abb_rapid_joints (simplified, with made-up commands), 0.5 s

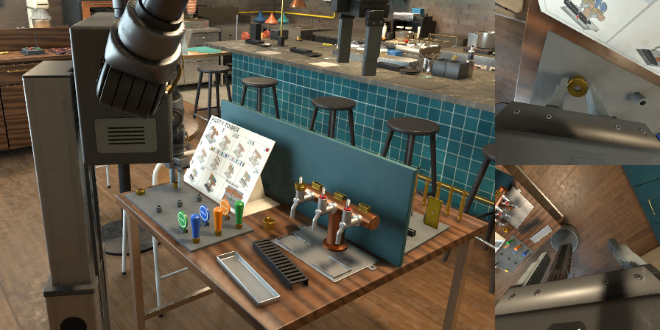R joints -21 147 45 103 -84 51 139, 436 -339 691, 0 0 -100, 0 -100 0, 110. L joints 37 79 -123 73 -4 8 -44, 140 698 41, 0 0 -100, 64 -77 0, 35. Torso joints 936. Base. Camera 140 -1113 817, 14 92 -36, 99 -15 2
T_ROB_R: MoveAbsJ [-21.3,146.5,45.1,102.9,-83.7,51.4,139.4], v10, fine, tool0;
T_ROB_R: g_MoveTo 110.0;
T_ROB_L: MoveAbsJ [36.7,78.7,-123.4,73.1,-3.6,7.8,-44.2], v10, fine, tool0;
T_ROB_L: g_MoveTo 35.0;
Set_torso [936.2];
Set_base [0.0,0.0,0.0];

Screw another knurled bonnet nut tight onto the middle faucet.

T_ROB_L: MoveAbsJ [49.3,84.7,-113.2,95.2,-26.3,-8.0,-21.1], v300, fine, tool0;
T_ROB_L: g_MoveTo 25.8;
